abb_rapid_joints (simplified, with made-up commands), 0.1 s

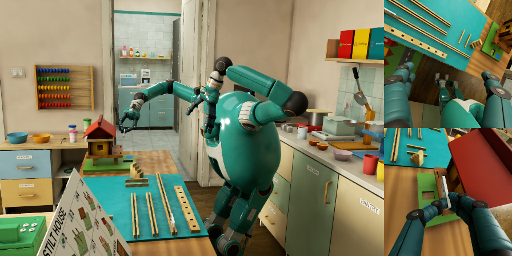R joints 92 95 -76 115 -69 30 -133, 543 -224 171, 51 58 -63, 86 -36 37, 0, tips 0 -7 144, 12 7 146, -12 5 147. L joints 131 113 -76 122 -58 89 -35, 366 318 317, 31 -23 -92, 16 -94 29, 126, tips 0 75 145, 12 -73 147, -12 -73 147. Torso joints 443. Base. Camera 922 1543 578, -39 -90 -21, -92 39 3
T_ROB_R: MoveAbsJ [91.6,95.3,-75.8,115.2,-68.7,29.7,-133.5], v10, fine, tool0;
T_ROB_R: g_MoveTo 0.0;
T_ROB_R: Set_thumb [0.0,-6.9,144.4];
T_ROB_R: Set_index [11.5,7.0,145.8];
T_ROB_R: Set_middle [-11.5,5.1,146.6];
T_ROB_L: MoveAbsJ [130.6,113.2,-76.2,122.4,-58.2,89.1,-34.8], v10, fine, tool0;
T_ROB_L: g_MoveTo 126.1;
T_ROB_L: Set_thumb [0.0,75.0,145.0];
T_ROB_L: Set_index [11.5,-72.8,146.9];
T_ROB_L: Set_middle [-11.5,-73.3,146.7];
Set_torso [442.8];
Set_base [0.0,0.0,0.0];

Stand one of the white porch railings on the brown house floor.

T_ROB_R: MoveAbsJ [90.0,94.2,-79.7,114.9,-69.5,25.2,-135.8], v300, fine, tool0;
T_ROB_R: g_MoveTo 0.6;
T_ROB_R: Set_thumb [0.0,13.7,132.6];
T_ROB_R: Set_index [11.5,-9.3,137.6];
T_ROB_R: Set_middle [-11.5,-11.9,138.3];
T_ROB_L: MoveAbsJ [130.4,113.1,-76.4,122.5,-58.4,88.9,-34.8], v10, fine, tool0;
T_ROB_L: Set_thumb [0.0,74.9,145.1];
T_ROB_L: Set_index [11.5,-73.8,146.9];
T_ROB_L: Set_middle [-11.5,-74.2,146.8];
Set_torso [443.7];
Set_base [0.0,0.1,0.0];
